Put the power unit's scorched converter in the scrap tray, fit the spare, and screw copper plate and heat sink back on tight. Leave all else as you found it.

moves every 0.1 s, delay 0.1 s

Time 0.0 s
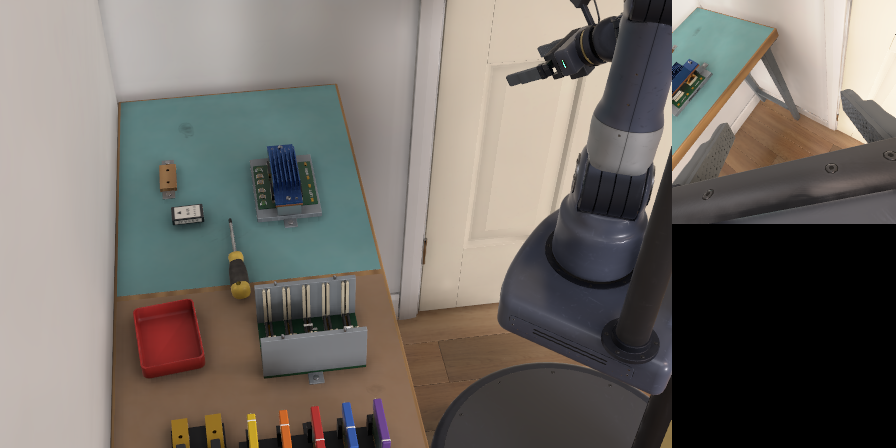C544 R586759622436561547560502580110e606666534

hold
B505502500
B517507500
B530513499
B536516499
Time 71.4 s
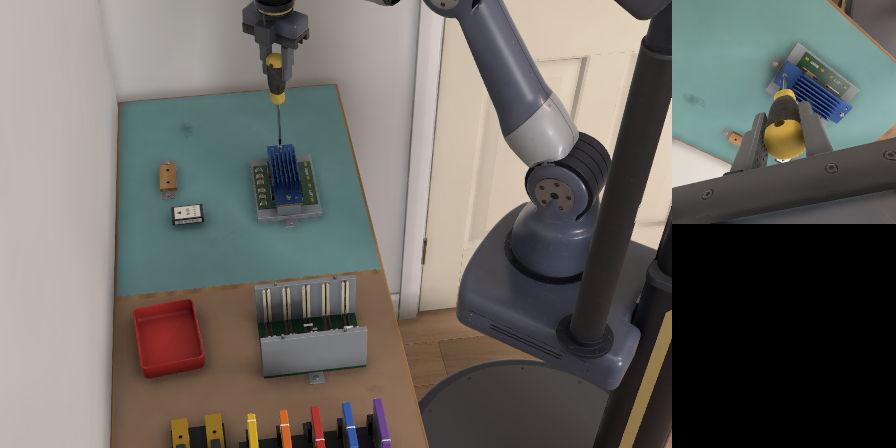C544 R472760618500600500580500440031e543685573

R502499499500559500500
R502499499499558500500
R502499498499558500500
R501499499499559500500
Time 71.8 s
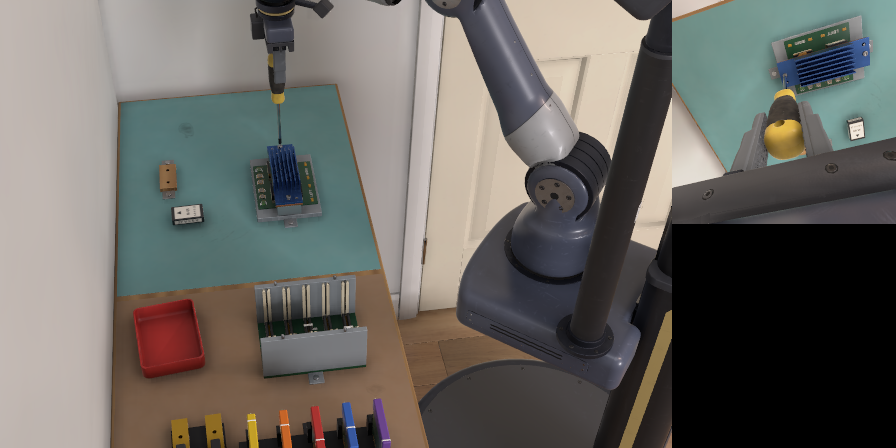C544 R472760617500600500506500400031e544684573

R501499499500559500500
R501499499500560500500
R501499498499559500500
R500499498499559500500
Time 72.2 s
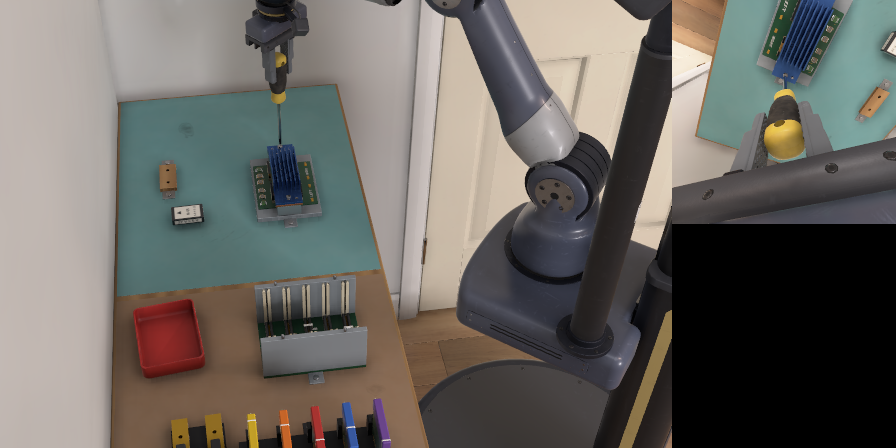C544 R472760617500600500426500433031e544684573

R500499499500559500500
R500499499500559500500
R500499500500558500500
R500499500500559500500
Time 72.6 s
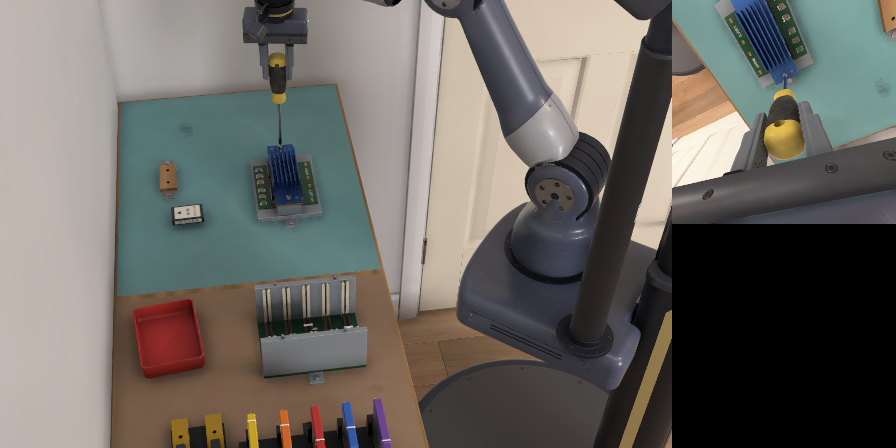C544 R472760616500600500401500514031e543684573

R500499500500559500500
R500500500499556501500
R500503501500534501500
R501506501500508500500
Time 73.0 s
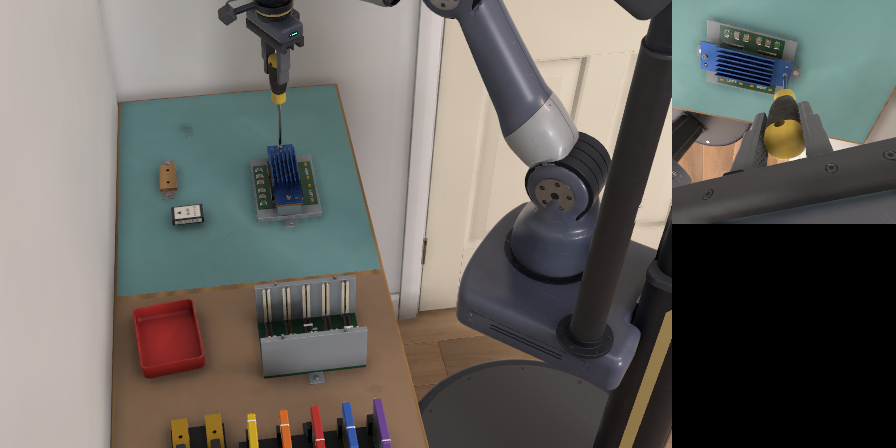C544 R471760617500600500446500584031e543685573

R502504499500477500500
R502503499501453500500
R502502499501442500500
R502502500500440500500
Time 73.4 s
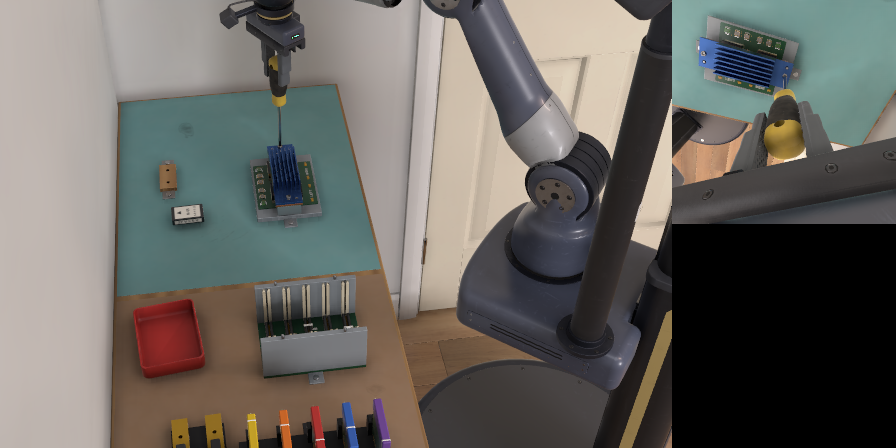C544 R471761616500600500427500569031e543685573

R502502501500439500500
R502502501500439500500
R502502500500440500500
R502502501501440500500
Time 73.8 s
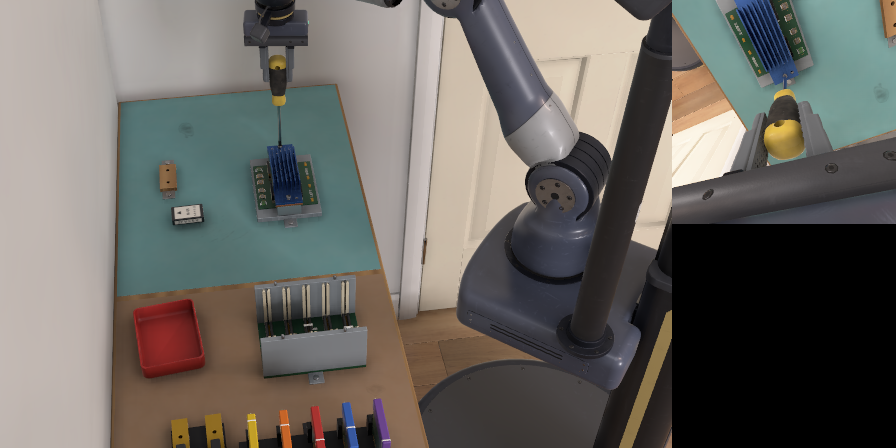C544 R472761617500600500401500487031e543684573

R502502501500439500500
R502502501500439500500
R501502501500440500500
R501502501501440500500
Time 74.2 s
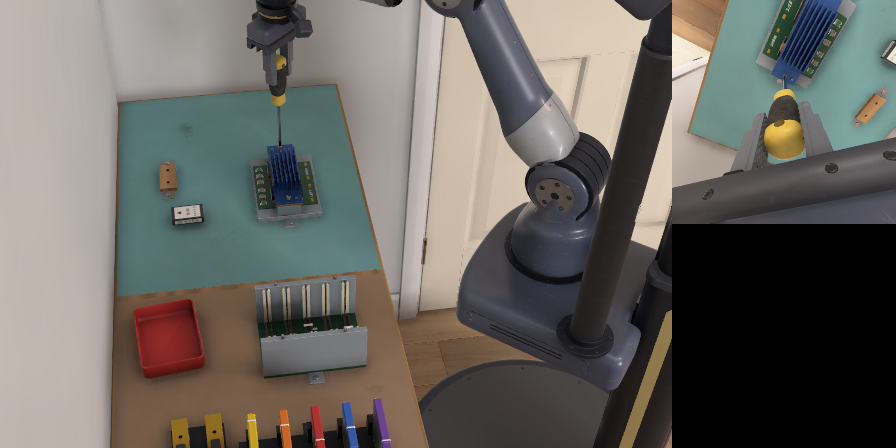C544 R472761617500600500448500414031e543684573

R501502501500439500500
R501502501500440500500
R500502501501439500500
R500502501501439500500
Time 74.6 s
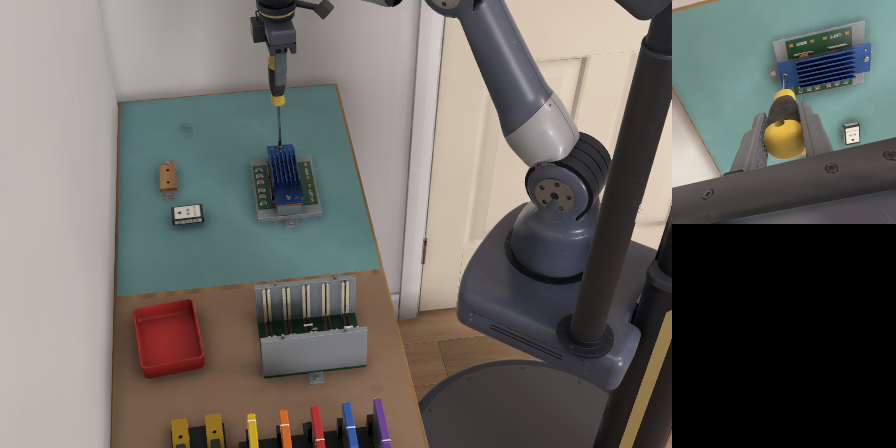C544 R472761618500600500533500406031e543685573

R500502501501440500500
R500502501500439500500
R499502500501439500500
R500502500501440500500
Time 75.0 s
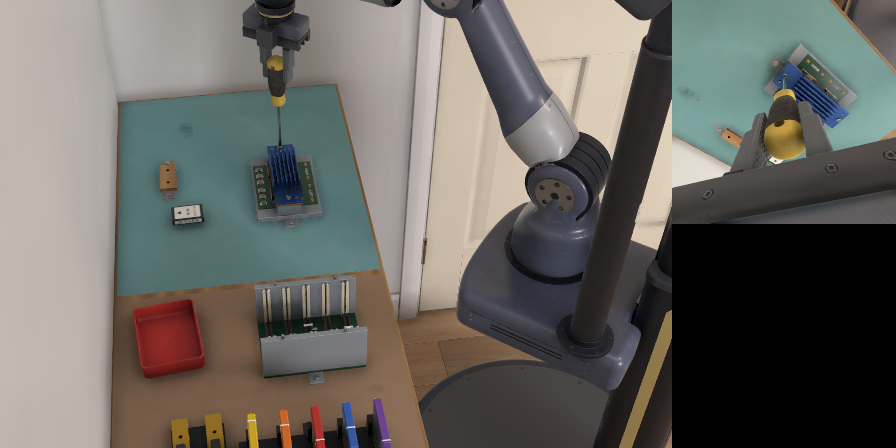C544 R472761618500600500594500467031e543685574

R500501499501441500500
R500501499501444500500
R500501500501463500500
R501501500500486500500
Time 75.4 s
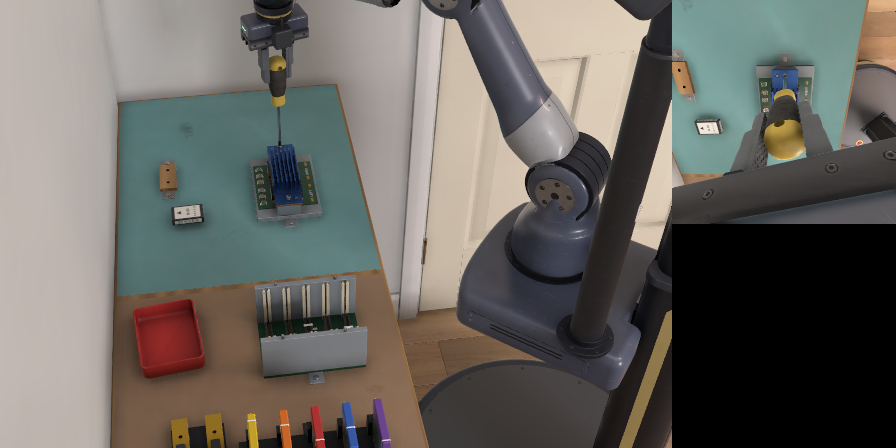C544 R471761617500600500587500550031e542685573

hold
hold
R501494500
R499487497497502499500
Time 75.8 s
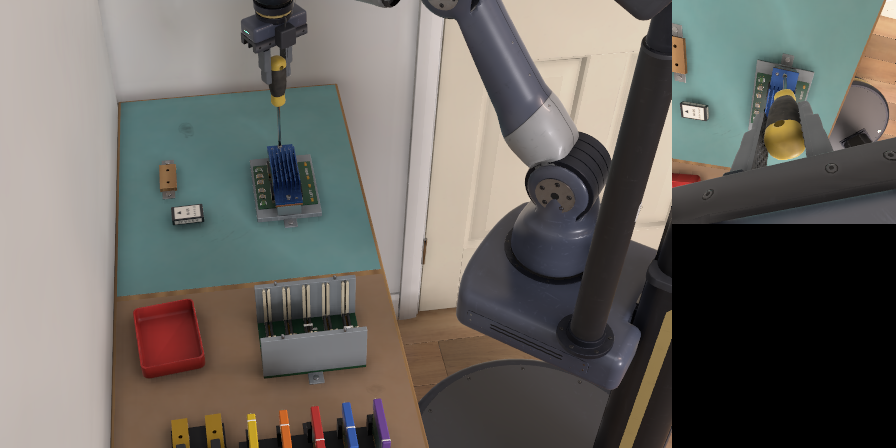C544 R471761617500600500580500560031e542685573

R489482481489509497500
R476485463481517495500
R466494451477519493500
R462504447477519492500
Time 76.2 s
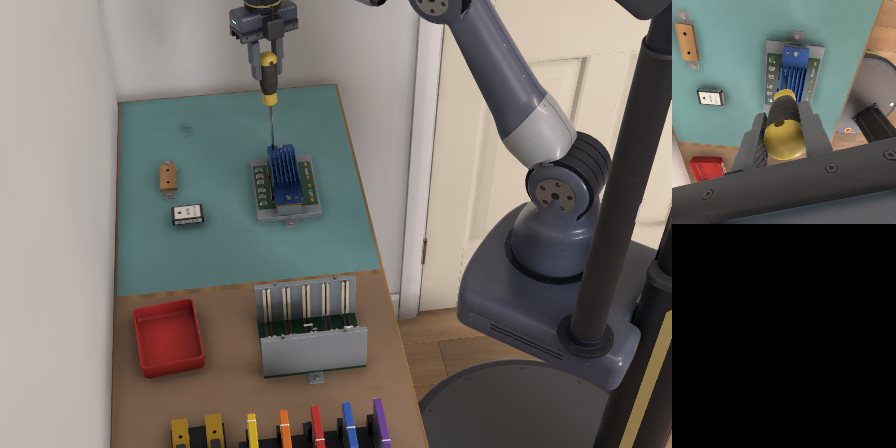C544 R465756610503599485587505548031e537690575

R463517449479518491500
R467529453481516490500
R477542466484512492500
R486549480489509494500
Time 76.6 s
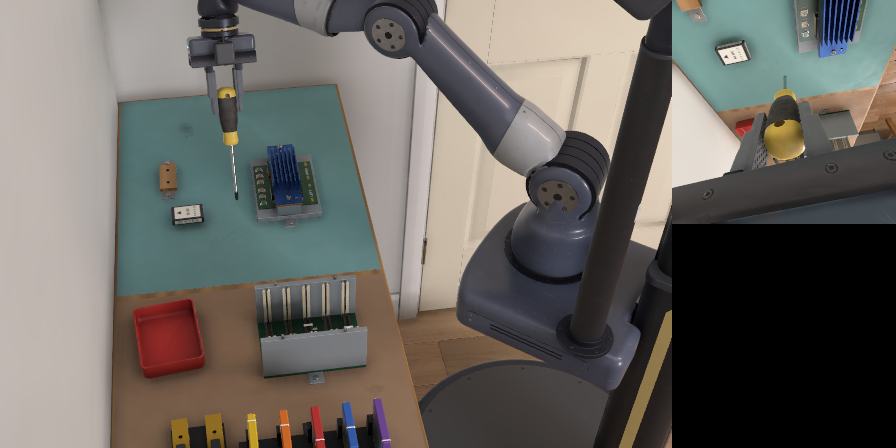C544 R449763588507589454598504521031e522708578

R493544497496506497500
R496537511503502500500
R498531524508500502500
R496535530512501502500
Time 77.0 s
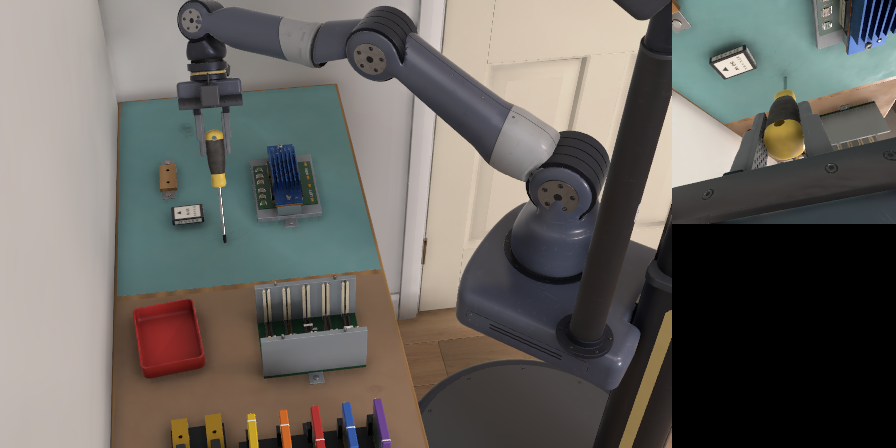C544 R445780585507584446599500513031e516718580

R495539528514501502500
R497539526514500502500
R498537521513500502500
R499536516512500502500
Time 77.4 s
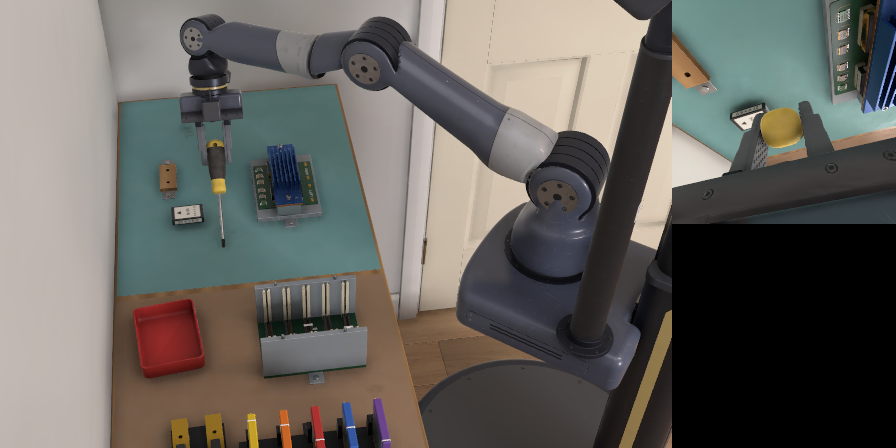C544 R443796597505592460599500512032e515725582

R499532511511500502500
R499528509509500501516
R500515505506500501500
R501506502
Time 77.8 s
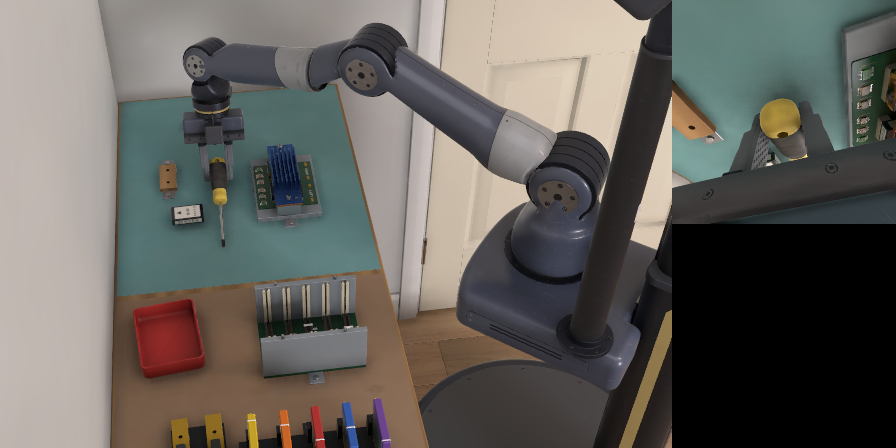C544 R442810602504596473599500512032e513727582

R501499500
hold
hold
R501483501
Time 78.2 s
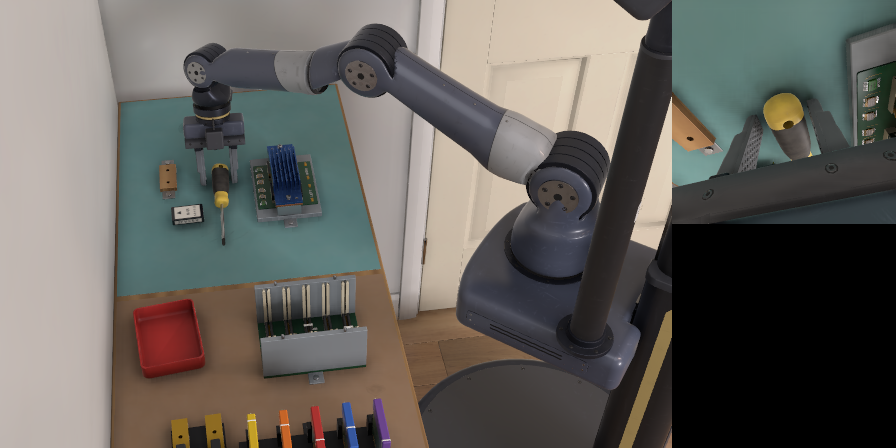C544 R442812603503597476599500512048e513727581

R504467502501500500500
R519457500505500501500
R536457497509500501518
R549462493510500502500
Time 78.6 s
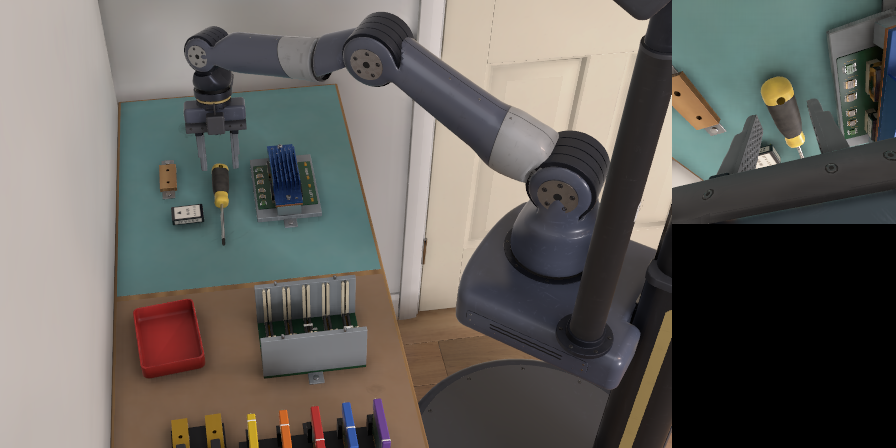C544 R445801603503598479599500512048e517717580

R555476492510500501500
R553485493510500501500
R546491494510500501500
R530495497
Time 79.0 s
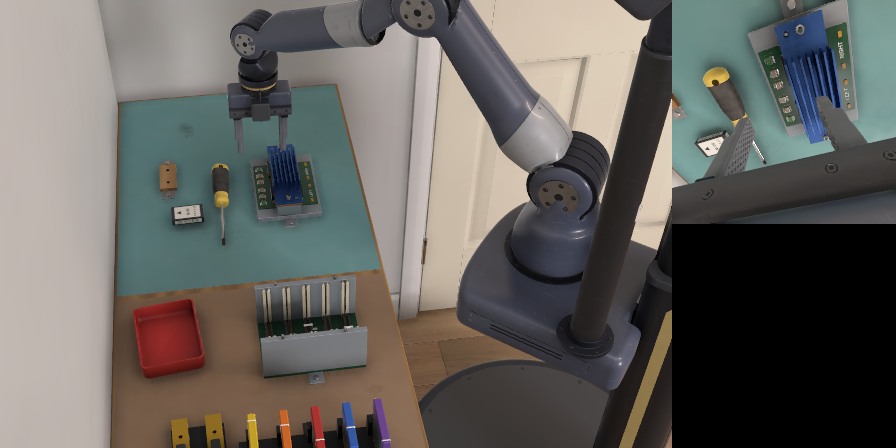C544 R467788600500600494599501512066e535690570

R511499499502500499500
hold
hold
R501499500
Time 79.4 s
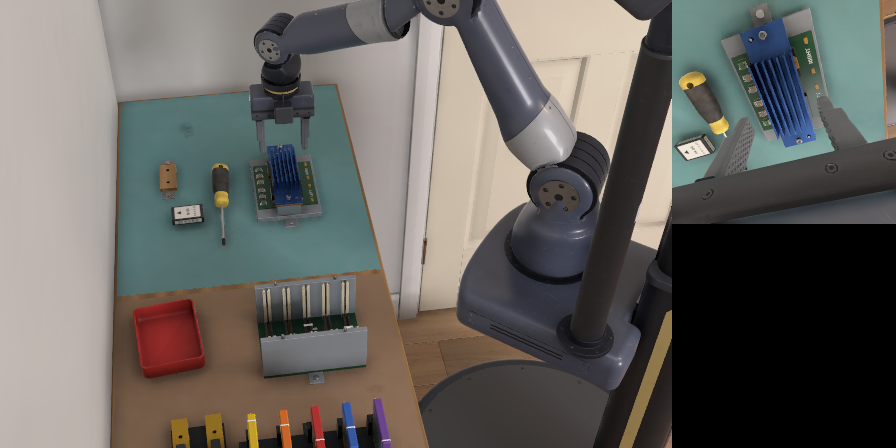C544 R474787599500600500599500512066e540684567

hold
R501501500
R501512500500499500500
R501523499
R501524499500499501500
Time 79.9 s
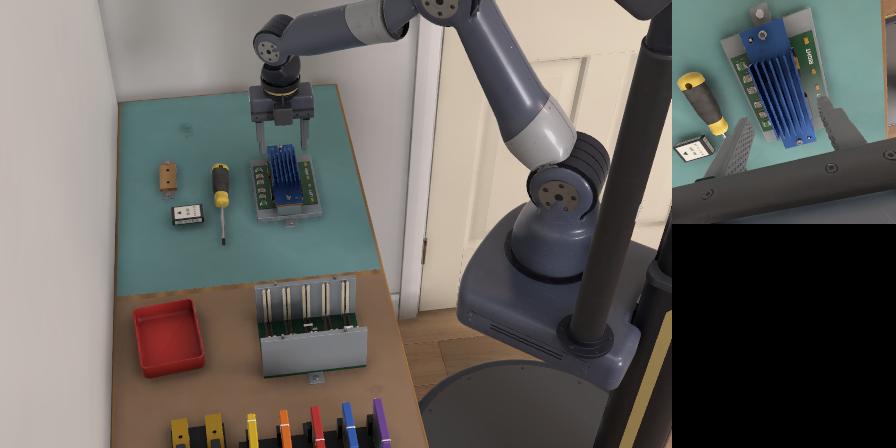C544 R474789599500600500599500513066e539685568

R501519500500499501500
R501516500
R501515500
R501515500
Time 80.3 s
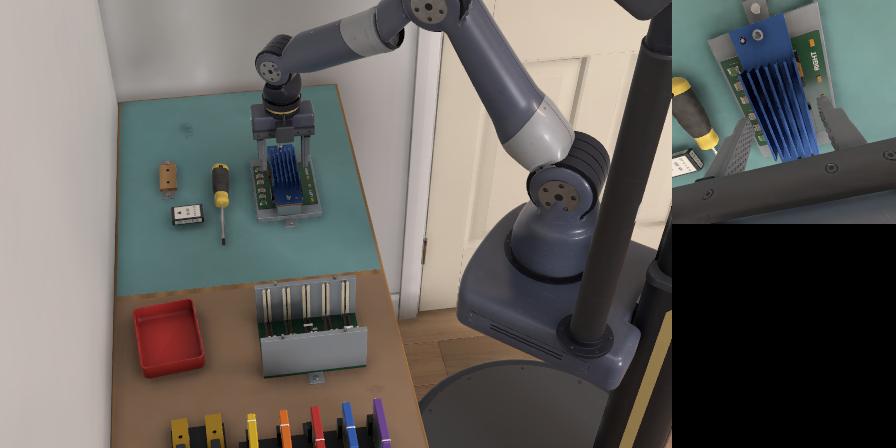C544 R474799598500600500599500514066e536688569

R501514500
R501509500
hold
hold
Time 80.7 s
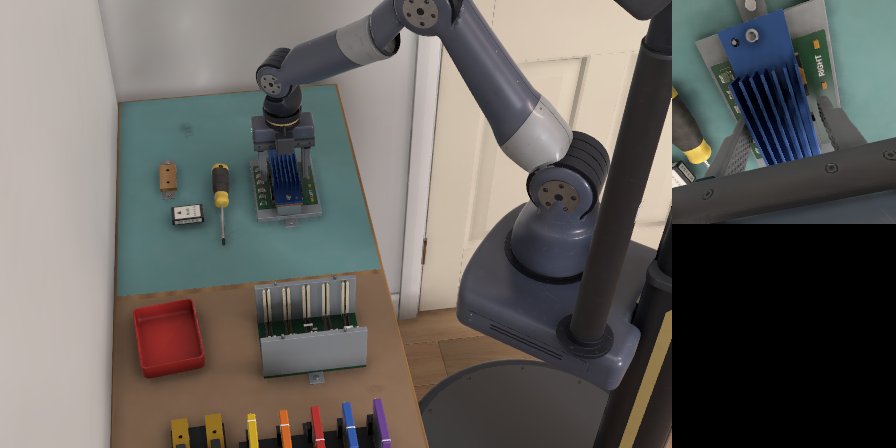C544 R474805598500600500599500514066e534691570

R501499500500500500460
R501499500500500500460
R501499500500500500460
R501499500500500500460
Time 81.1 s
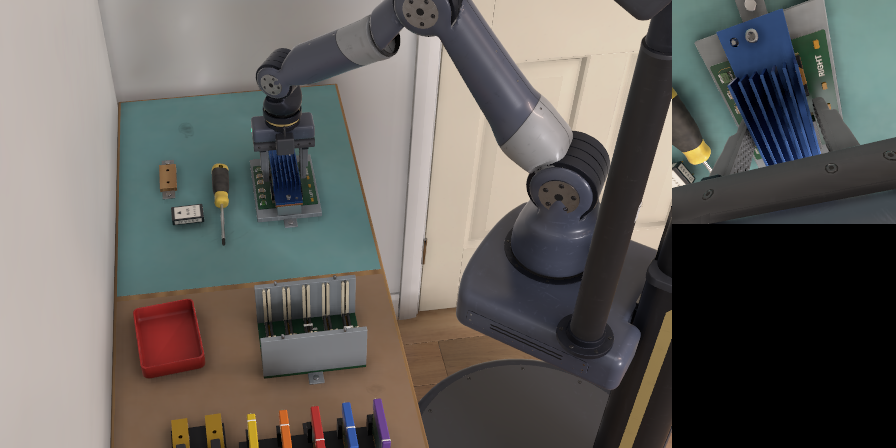C544 R474805598500600500599500514054e534691570

R501499500500500500490
R501499500500500500490
R501499500500500500490
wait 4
R501494500
R501490500
R501486500
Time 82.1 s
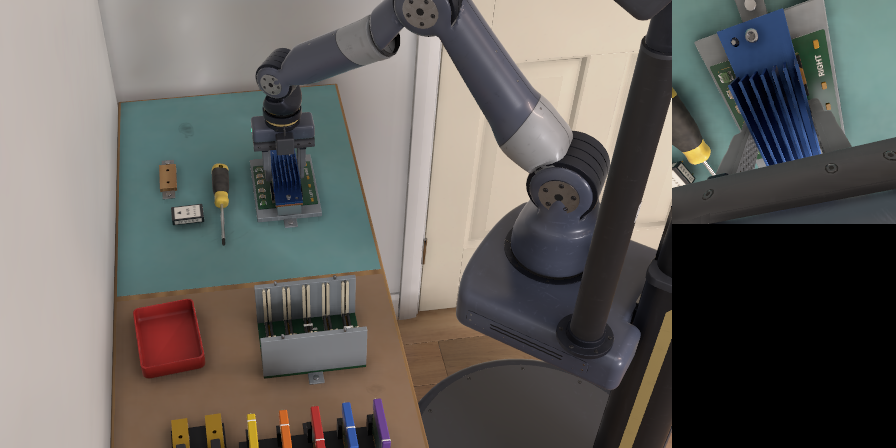C544 R474804598500600500599500514050e534691570

R501487500
R501490500
hold
hold
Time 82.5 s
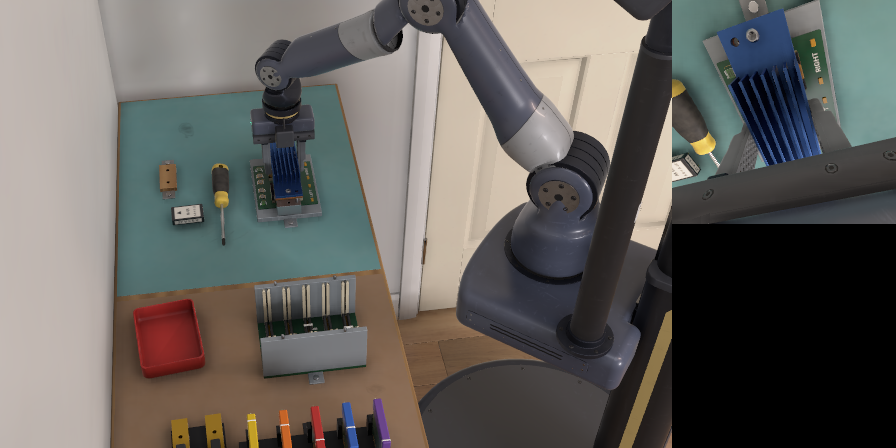C544 R474800598500600500599500514050e535689570

hold
R499487512
R497478525
R496479536
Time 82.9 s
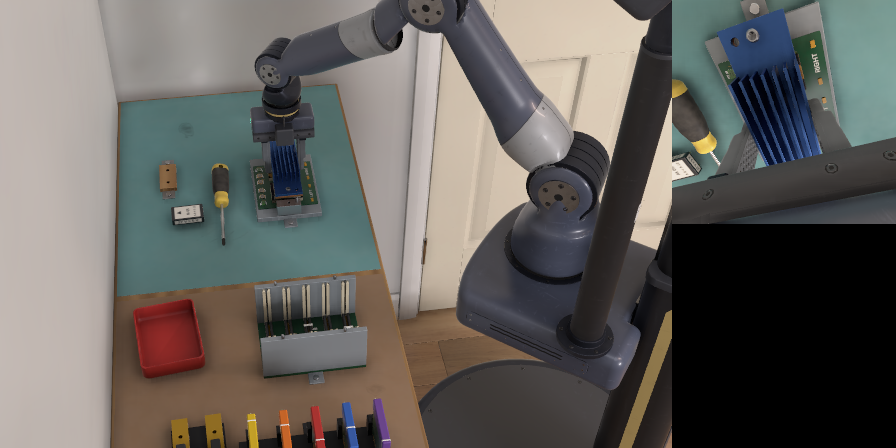C544 R474798600500600500599500514050e536689570

R495487542
R494493545500501500500
R494496545
R494498544
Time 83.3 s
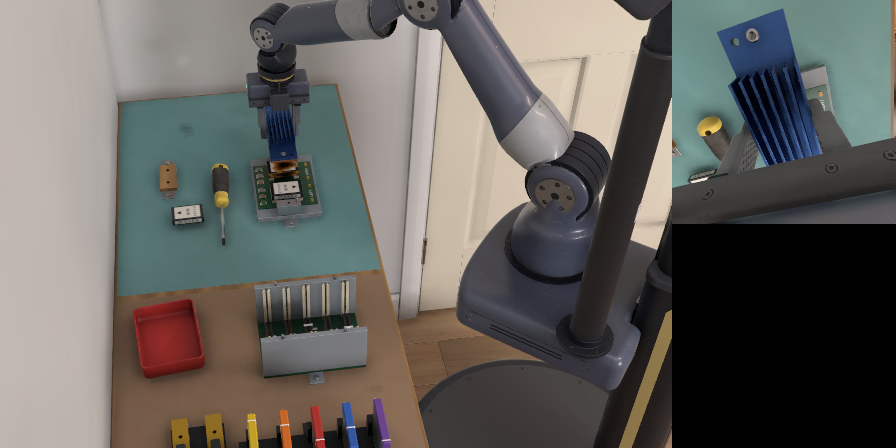C544 R471793618500600500599500513050e535693578

R494500544
R494505545
R494510543
R495518538
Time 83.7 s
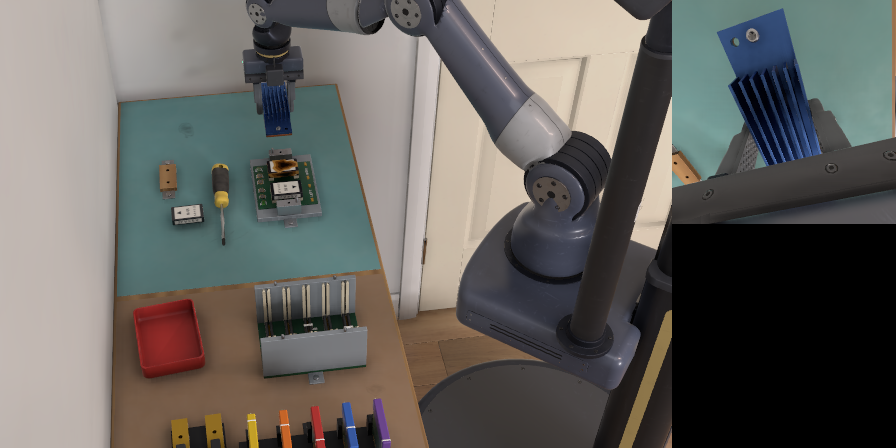C544 R469794637501600499599500513050e532704589

R495526532501501501500
R497532521
R499532511
R500524504500500500500
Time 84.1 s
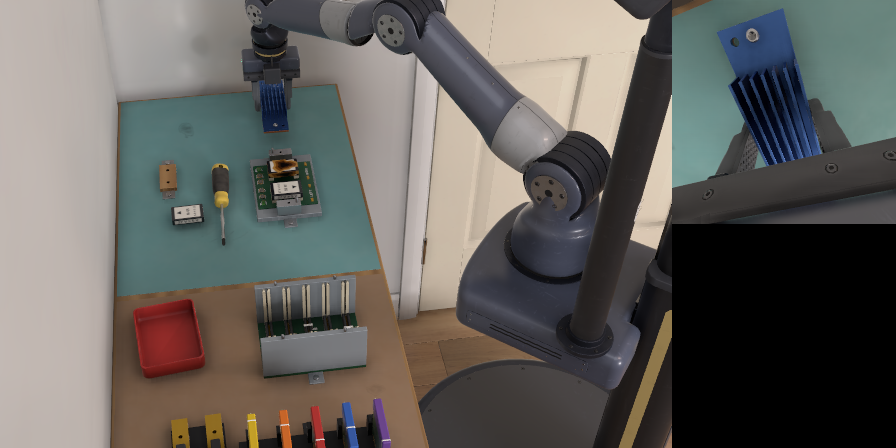C544 R467805651500600500599500512050e528719598

R500512501
R500503499
hold
hold
